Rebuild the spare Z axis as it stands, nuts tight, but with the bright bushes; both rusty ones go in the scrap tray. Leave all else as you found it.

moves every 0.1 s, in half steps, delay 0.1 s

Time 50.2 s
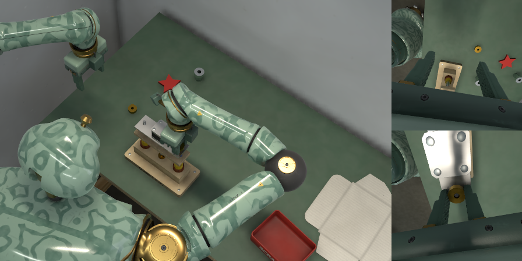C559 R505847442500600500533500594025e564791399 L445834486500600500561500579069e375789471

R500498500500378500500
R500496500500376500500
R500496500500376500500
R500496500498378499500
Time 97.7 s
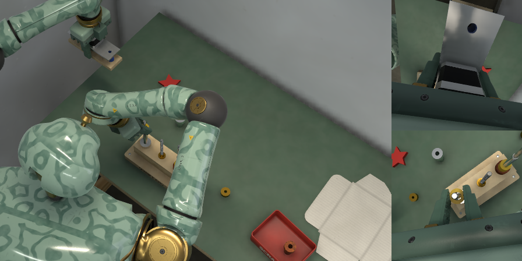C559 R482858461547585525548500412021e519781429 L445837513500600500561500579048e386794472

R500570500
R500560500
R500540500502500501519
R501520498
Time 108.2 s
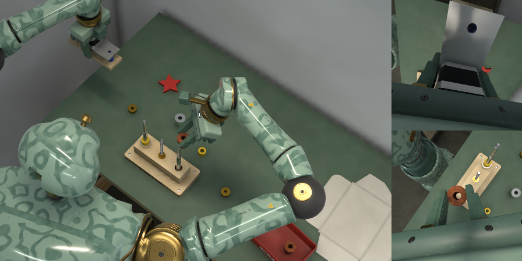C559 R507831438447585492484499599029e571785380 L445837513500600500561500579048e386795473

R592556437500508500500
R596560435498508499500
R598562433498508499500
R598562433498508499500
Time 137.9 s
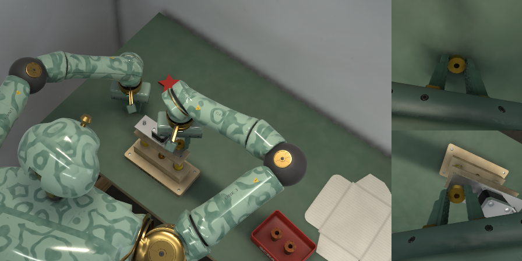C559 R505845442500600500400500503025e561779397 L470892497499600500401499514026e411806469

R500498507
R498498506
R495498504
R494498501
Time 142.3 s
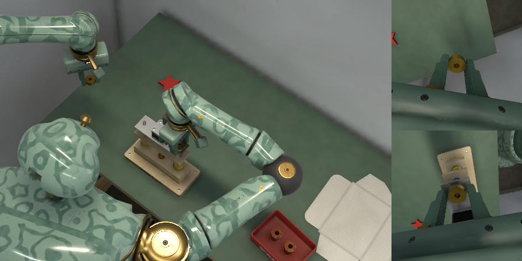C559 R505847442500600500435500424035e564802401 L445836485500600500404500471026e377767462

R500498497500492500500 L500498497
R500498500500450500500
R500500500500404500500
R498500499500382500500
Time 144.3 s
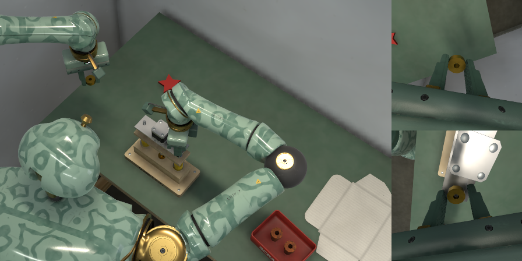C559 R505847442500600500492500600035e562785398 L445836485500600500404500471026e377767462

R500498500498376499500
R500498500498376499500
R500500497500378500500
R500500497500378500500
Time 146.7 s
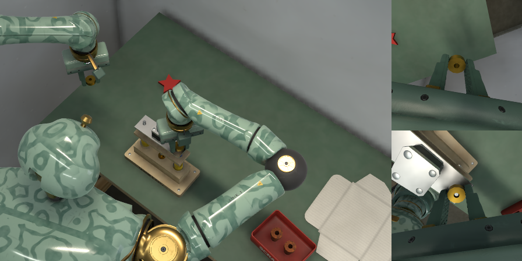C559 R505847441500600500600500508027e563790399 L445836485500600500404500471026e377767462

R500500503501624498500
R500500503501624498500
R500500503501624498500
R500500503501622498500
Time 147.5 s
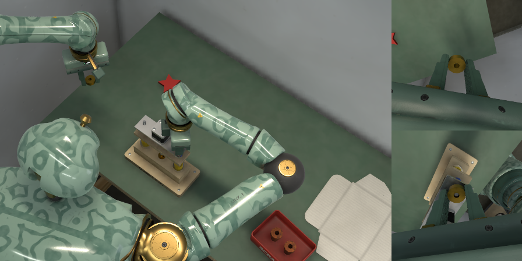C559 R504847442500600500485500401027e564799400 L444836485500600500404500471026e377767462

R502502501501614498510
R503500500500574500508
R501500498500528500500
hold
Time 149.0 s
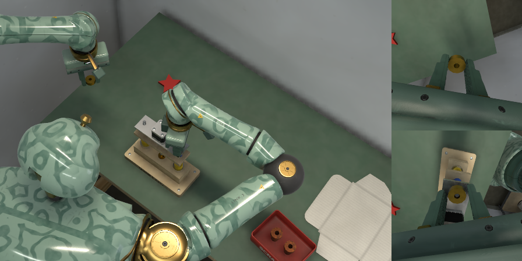C559 R505847442500600500498500400035e564798400 L445836485500600500404500471026e377767462

R500500500500378500500e498472496
R500498500500376500500
R498498499500376500500
R500498497500378500500
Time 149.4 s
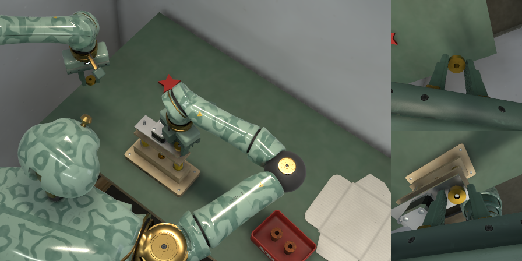C559 R505847442500600500577500436035e564793399 L445836485500600500404500471026e377767462

R501498498500378500500
R500498500500378500500
R500498500500378500500
R498498499500376500500
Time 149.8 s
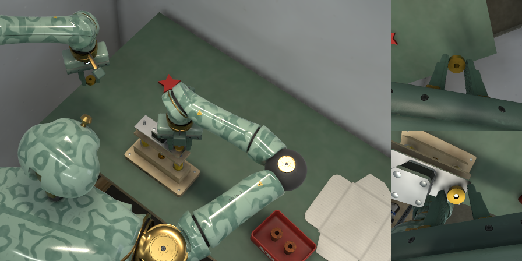C559 R505847442500600500598500520035e563789399 L445836485500600500404500471026e377767462

R498500499500376500500
R498500499500378500500
R501498498500378500500
R501498498498376499500
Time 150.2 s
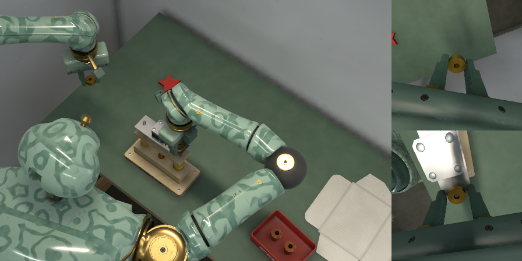C559 R505847442500600500546500589035e563787398 L445836485500600500404500471026e377767462

R500498500498376499500e494478498
R500500500500376500500
R498498499500378500500
R500498497500378500500
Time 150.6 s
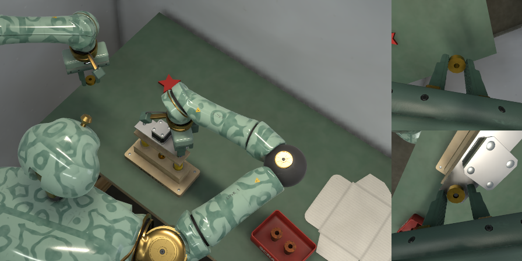C559 R505848442500600500459500591035e562783398 L445836485500600500404500471026e377767462

R498498499500378500500
R500500500498376499500
R500500500498384499465
R500498500500426500500
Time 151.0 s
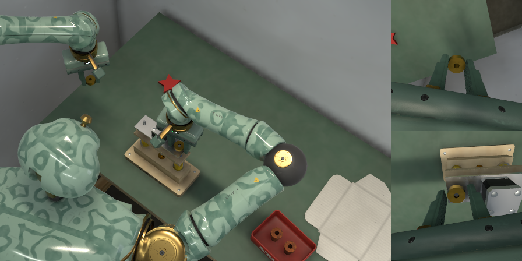C559 R505847442500600500403500525035e561781397 L445836485500600500404500471026e377767462

hold
hold
R501498498500508500500
R501498498500550500500
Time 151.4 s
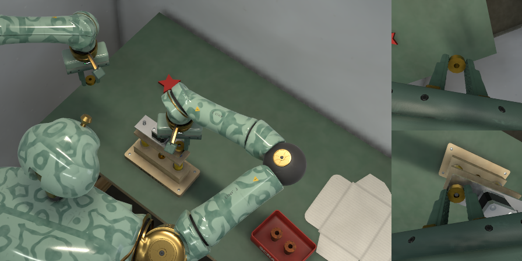C559 R505848442500600500400500504025e561781397 L445836485500600500404500471026e377767462

R500498497500596500500
R500498497500618500500
R498498499502622501500e503506500
R498498499502624501500
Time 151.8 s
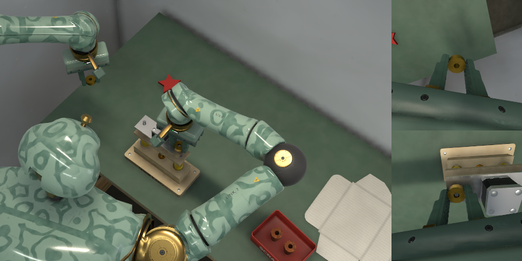C559 R505848442500600500424500565025e562783398 L445836485500600500404500471026e377767462

R498498499500624500500
R498498499502624501500
R498498499503622500500
R497500500501622498500
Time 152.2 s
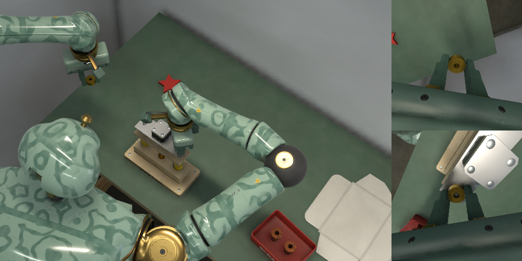C559 R505848442500600500504500600025e562785398 L445836485500600500404500471026e377767462

R497500500502622501500
R497500500502624501500
R499500502503624500500
R499500502503624500500
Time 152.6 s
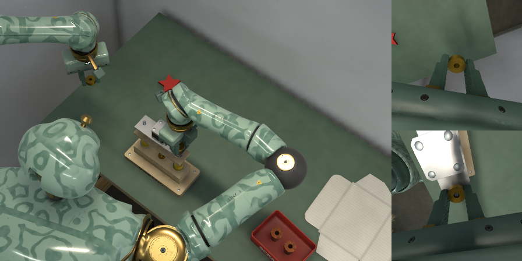C559 R505848442500600499573500568025e563788398 L445836485500600500404500471026e377767462

R499500502503624500500
R499500502503622500500
R500500503503622500500e500512503
R500500503501622498500
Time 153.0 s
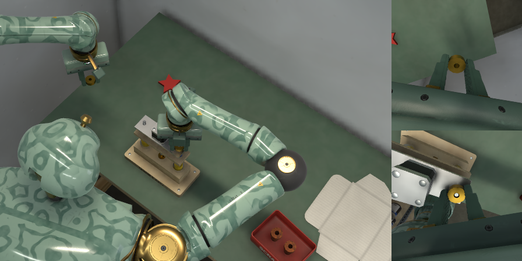C559 R505848442500600500597500474025e564792399 L445836485500600500404500471026e377767462

R500500503501624498500
R502500501501624498500
R502500501501624498500
R502500501501624498500
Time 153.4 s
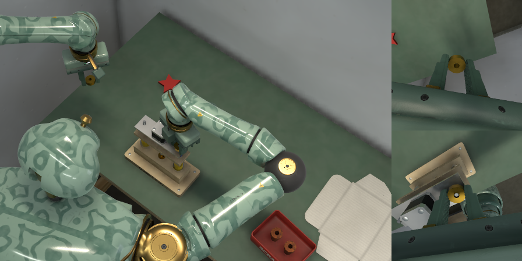C559 R504848442499600500540500408025e564796400 L445836485500600500404500471026e377767462

R502500501501624498500
R503500500501622498500
R501500498501614498510
R501500498501574498500
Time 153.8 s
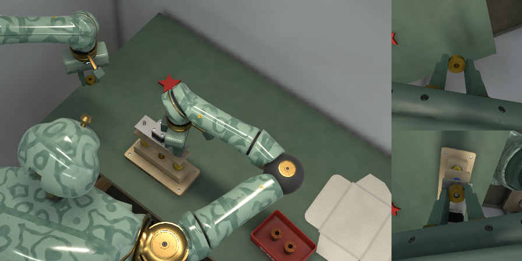C559 R505848442500600500454500411025e564801401 L444836485500600500404500471026e377767462

R501500498500528500500
hold
R498500499500492500500
R498500499500450500500
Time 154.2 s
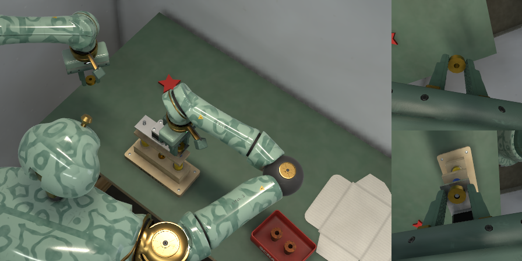C559 R505848442500600500435500424035e564802401 L445836485500600500404500471026e377767462

R500498500500404500500
R501498498500382500500
R501498498500378500500
R498498499500376500500
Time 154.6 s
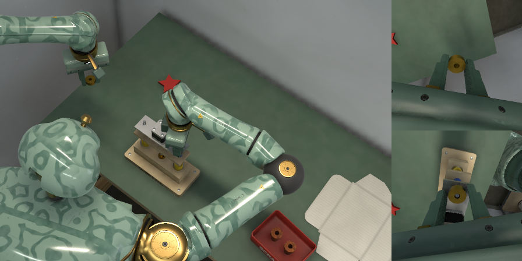C559 R505848442500600500487500401035e564799400 L445836485500600500404500471026e377767462

R498498499500376500500e498472496
R500500500500378500500
R500498500500378500500
R500498500500378500500
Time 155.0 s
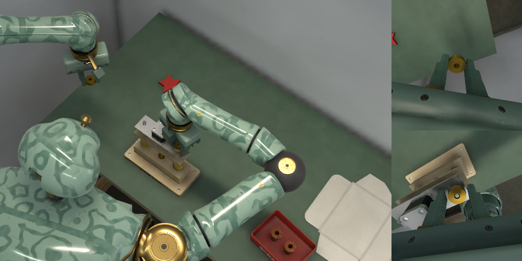C559 R505848442500600500577500436035e564793399 L445836485500600500404500471026e377767462

R500498497500376500500
R500500497500376500500
R500500500500378500500
R500498500500378500500
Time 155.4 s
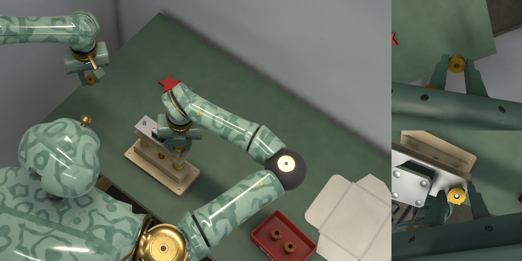C559 R505848442500600500598500520035e563790399 L445836485500600500404500471026e377767462

R500498500500376500500
R500498497500376500500
R498498499500376500500e496480495
R500498500500378500500
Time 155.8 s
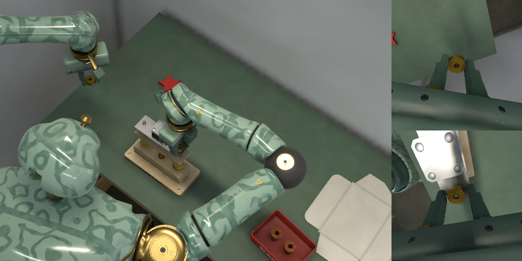C559 R505848442500600500545500589035e563786398 L445836485500600500404500471026e377767462

R500498500500378500500
R500500497500378500500
R498500499498376499500
R500498500498378499500
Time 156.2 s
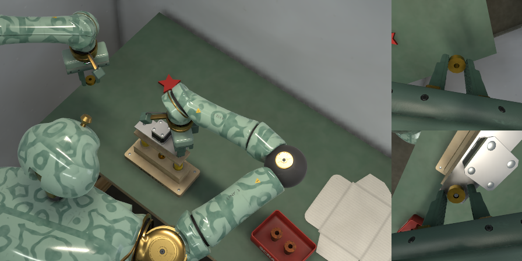C559 R505848442500600500459500591035e562783398 L445836485500600500404500471026e377767462

R500498500500376500500
R501498498500376500500
R501498498500384500500
R498500499500426500500
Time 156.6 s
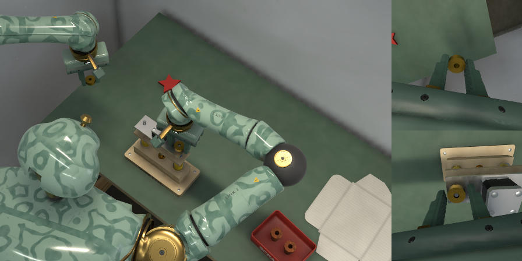C559 R505848442500600500403500525035e561781397 L445836485500600500404500471026e377767462

R498500499
hold
hold
hold
R498498499500500500465
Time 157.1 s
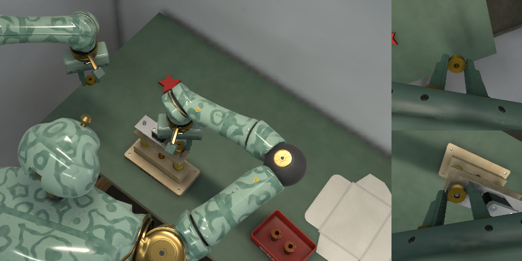C559 R505848442500600500400500504035e561781397 L445836485500600500404500471026e377767462

hold
hold
hold
R500498500500508500500
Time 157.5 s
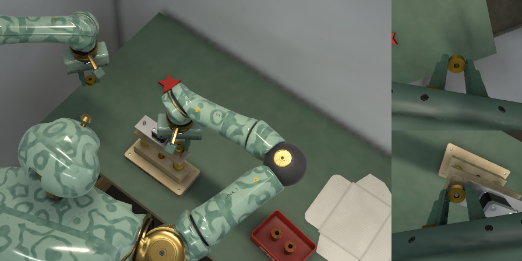C559 R505848442500600500400500504027e561781397 L445836485500600500404500471026e377767462

R500500500500550500500e496496502
R500500500500594500500
R500500500500618500500
R500500500500624500500
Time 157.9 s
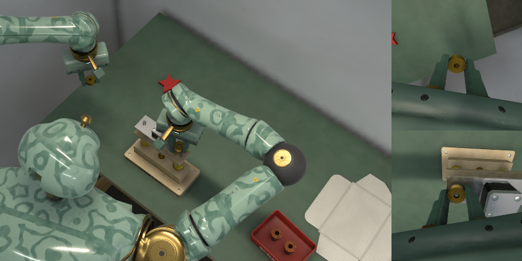C559 R505848442500600500412500547027e561781397 L445836485500600500404500471026e377767462

R498500499500624500500
R498500499500622500500
R498500499500622500500
R498500499500622500500
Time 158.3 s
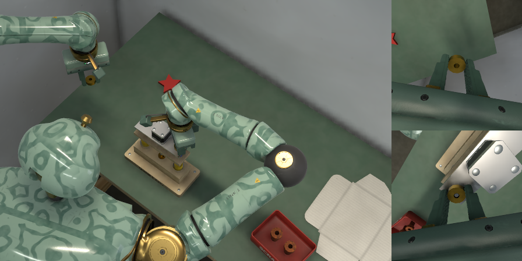C559 R505848442500600500493500600027e562784398 L445836485500600500404500471026e377767462

R498500499500624500500
R499500502501624498500
R499500502501622498500
R499500502503624500500
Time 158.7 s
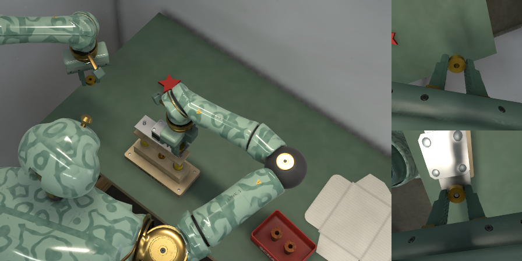C559 R505848442500600499565500576027e563787398 L445836485500600500404500471026e377767462

R499500502503624500500
R499500502503624500500
R499500502503622500500
R499500502503622500500e500512503
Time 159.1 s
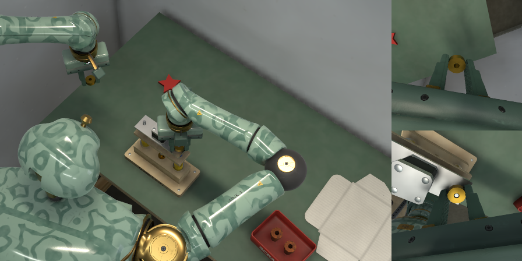C559 R505848442500600500599500485027e564792399 L445836485500600500404500471026e377767462

R499500502501624498500
R500500500501624498500
R502500501501622498500
R500500500500622500500
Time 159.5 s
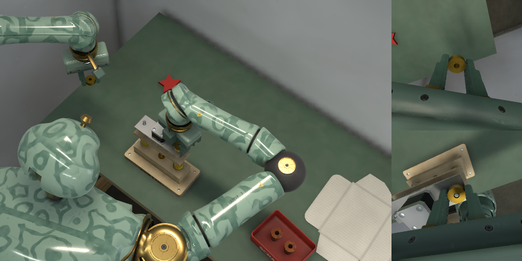C559 R505848442500600500559500420027e564794400 L445836485500600500404500471026e377767462

R500500500500624500500
R500500500501624498500
R500500500501624498500
R500500500503616500510
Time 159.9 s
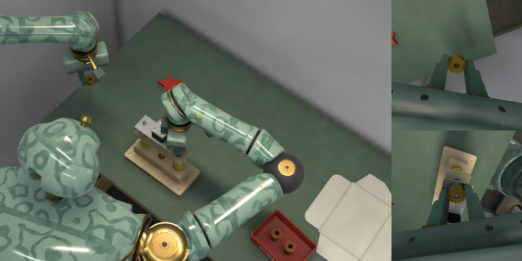C559 R505848442500600500464500407027e564800401 L445836485500600500404500471026e377767462

R501500498502574501508
hold
R498500499500504500500
R498500499501492498500
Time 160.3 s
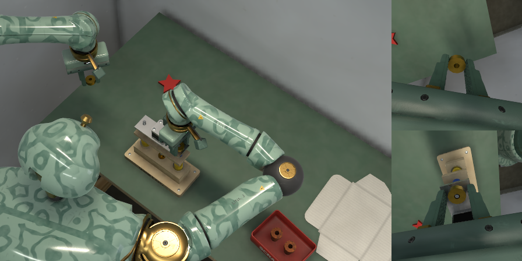C559 R505848442500600500435500424035e564802401 L445836485500600500404500471026e377767462

R500500500500450500500
R500498500500404500500
R500498500500382500500
R500498497500378500500
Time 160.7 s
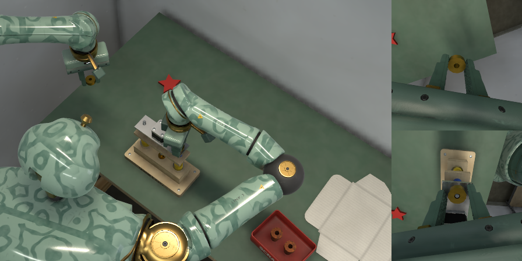C559 R505848442500600500476500403035e564800401 L445836485500600500404500471026e377767462

R500498497500378500500
R498498499500376500500e498472496
R500500500498376499500
R500498500500376500500
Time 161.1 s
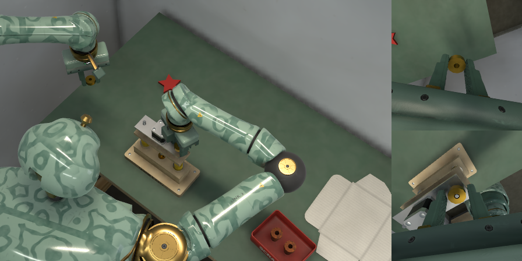C559 R505848442500600500569500428035e564794400 L445836485500600500404500471026e377767462

R500498500500378500500
R501498498500378500500
R500500497500378500500
R498498499500376500500
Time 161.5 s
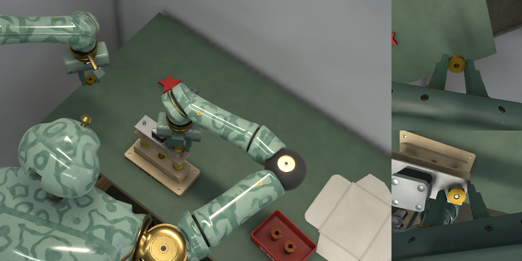C559 R505848442500600500600500509035e563790399 L445836485500600500404500471026e377767462

R500498500500376500500
R500498500500378500500
R500500497498378499500
R498498499500376500500
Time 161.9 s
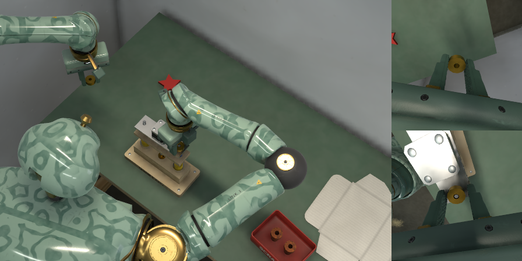C559 R505848442500600500556500583035e563787398 L445836485500600500404500471026e377767462

R500498500500376500500e496480495
R500498500500376500500
R500500497498378499500
R498500499498378499500
